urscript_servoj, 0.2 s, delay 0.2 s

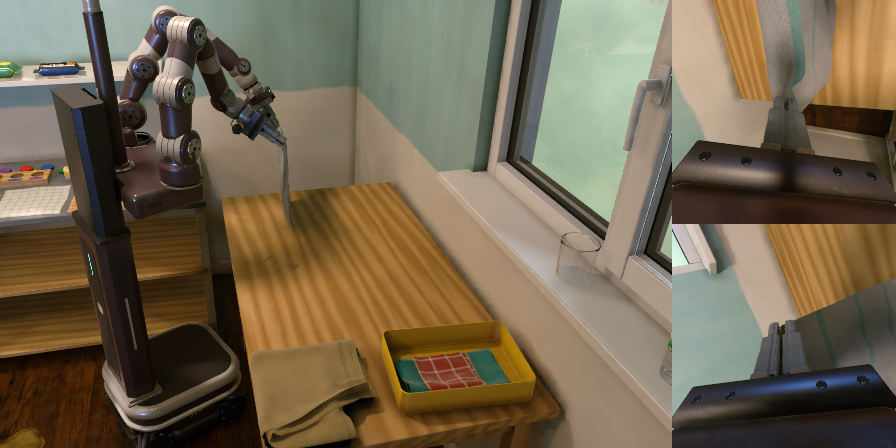R joints -28 3 15 136 95 -53 -123, 398 -210 364, 56 -61 -57, -40 40 -82, 6. L joints -19 24 -2 112 30 21 39, 503 -4 344, 39 -32 -87, -61 62 -50, 3. Torso joints 747. Base. Camera -583 -1749 1074, 54 69 -49, 79 -61 1
servoj([-0.4947, 0.0547, 0.2625, 2.3714, 1.6498, -0.9300, -2.1462]) # right
rq_move(238) # right
servoj([-0.3302, 0.4177, -0.0366, 1.9505, 0.5201, 0.3580, 0.6776]) # left
rq_move(248) # left
set_torso([0.747])
set_base([0.000, 0.000, 0.0000])

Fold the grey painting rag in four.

servoj([-0.4690, 0.0760, 0.2843, 2.3578, 1.5988, -0.9193, -2.1095]) # right
rq_move(237) # right
servoj([-0.3307, 0.4386, -0.0229, 1.9381, 0.5619, 0.3288, 0.6318]) # left
rq_move(243) # left
set_base([0.000, 0.000, 0.0001])
